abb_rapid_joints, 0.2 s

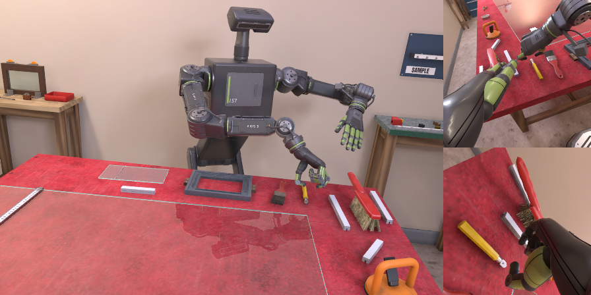R joints 71 8 -76 76 44 -57 -4, 595 83 47, 43 -18 -89, 40 92 0, 20, tips 16 22 106, 17 71 107, 6 44 74, -10 40 66, -21 39 59. L joints 33 76 -22 116 98 -64 18, 417 271 148, -16 -40 -90, -94 35 1, 29, tips 55 -104 75, 27 -143 97, 5 -153 102, -18 -145 97, -40 -124 84. Torso joints 349. Base. Camera 1584 -550 593, -89 28 -35, 28 96 7
T_ROB_R: MoveAbsJ [70.6,7.6,-76.1,76.1,43.5,-57.3,-4.4], vmax, fine, tool0;
T_ROB_R: g_MoveTo 20.0;
T_ROB_R: Set_thumb [16.3,22.4,105.5];
T_ROB_R: Set_index [16.8,71.1,107.1];
T_ROB_R: Set_middle [6.2,43.7,74.1];
T_ROB_R: Set_ring [-9.9,40.0,66.0];
T_ROB_R: Set_little [-21.2,39.0,59.1];
T_ROB_L: MoveAbsJ [32.7,76.3,-22.3,115.7,98.4,-64.0,18.1], vmax, fine, tool0;
T_ROB_L: g_MoveTo 29.3;
T_ROB_L: Set_thumb [55.3,-103.9,74.7];
T_ROB_L: Set_index [27.0,-143.2,96.9];
T_ROB_L: Set_middle [4.7,-153.2,101.7];
T_ROB_L: Set_ring [-17.7,-144.8,97.4];
T_ROB_L: Set_little [-39.9,-124.3,83.8];
Set_torso [348.6];
Set_base [0.0,0.0,0.0];

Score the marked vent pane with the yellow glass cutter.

T_ROB_R: MoveAbsJ [69.7,8.4,-76.4,77.5,42.3,-57.3,-3.3], vmax, fine, tool0;
T_ROB_R: g_MoveTo 22.8;
T_ROB_R: Set_thumb [16.2,20.5,105.9];
T_ROB_R: Set_index [16.2,73.5,107.6];
T_ROB_R: Set_middle [6.2,43.8,74.5];
T_ROB_R: Set_ring [-9.9,40.2,66.1];
T_ROB_R: Set_little [-20.5,39.1,59.4];
T_ROB_L: Set_thumb [55.4,-104.3,75.0];
T_ROB_L: Set_index [26.9,-143.8,96.5];
T_ROB_L: Set_ring [-18.2,-145.3,97.6];
T_ROB_L: Set_little [-39.7,-124.4,84.1];
